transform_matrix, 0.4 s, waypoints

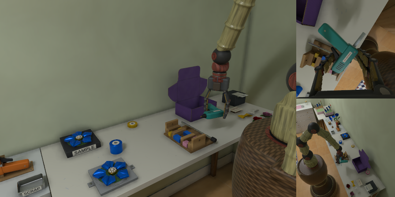R 412 -88 140, 0 2 -100, -89 -45 -1, 78. Base. Camera -166 703 564, 78 -52 -35, -57 -82 -3
matrix: 0.451 -0.892 -0.004 0.412 -0.892 -0.451 0.021 -0.088 -0.020 -0.005 -1.000 0.140; gripper: 0.078
base: 0.000 0.000 0.000

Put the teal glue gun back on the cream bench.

matrix: 0.587 -0.809 -0.005 0.394 -0.809 -0.587 0.004 -0.200 -0.006 0.002 -1.000 0.105; gripper: 0.074
